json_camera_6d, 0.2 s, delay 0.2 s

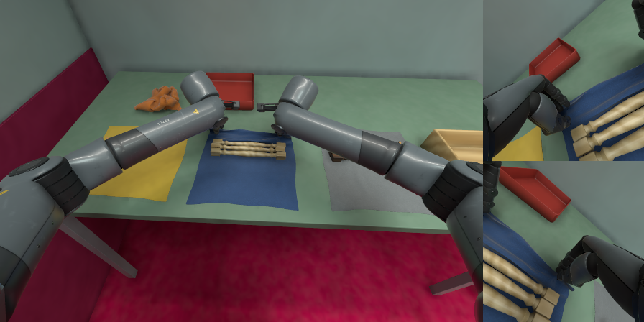R 125 -102 744, 0 68 74, 6 -73 68, 0, tips 15 39 124, 24 49 124, 6 50 125, -13 48 121. L -78 -115 755, 1 68 73, -6 73 -68, 18, tips 14 -28 122, 25 -63 128, 6 -62 125, -14 -62 122. Base. Head 0 49. Camera 537, 0 -66 -75
{"right": {"position": [0.125, -0.102, 0.744], "rotation": [-0.998, -0.048, 0.040, 0.062, -0.734, 0.677], "gripper": 0.000, "thumb": [0.015, 0.039, 0.124], "index": [0.024, 0.049, 0.124], "middle": [0.006, 0.050, 0.125], "ring": [-0.013, 0.048, 0.121]}, "left": {"position": [-0.078, -0.115, 0.755], "rotation": [0.998, 0.037, -0.046, -0.058, 0.733, -0.677], "gripper": 0.018, "thumb": [0.014, -0.028, 0.122], "index": [0.025, -0.063, 0.128], "middle": [0.006, -0.062, 0.125], "ring": [-0.014, -0.062, 0.122]}, "base": [0.000, 0.000, 0.000], "head": [0.002, 0.849]}

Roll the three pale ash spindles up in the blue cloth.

{"right": {"position": [0.125, -0.102, 0.744], "rotation": [-0.998, -0.048, 0.040, 0.062, -0.734, 0.677], "gripper": 0.000, "thumb": [0.023, 0.079, 0.103], "index": [0.022, 0.028, 0.113], "middle": [0.006, 0.038, 0.118], "ring": [-0.013, 0.048, 0.121]}, "left": {"position": [-0.077, -0.119, 0.760], "rotation": [0.998, 0.032, -0.053, -0.059, 0.743, -0.666], "gripper": 0.039, "thumb": [0.016, -0.019, 0.123], "index": [0.026, -0.074, 0.125], "middle": [0.006, -0.073, 0.125], "ring": [-0.015, -0.073, 0.121]}, "base": [0.000, 0.000, 0.000], "head": [0.003, 0.848]}
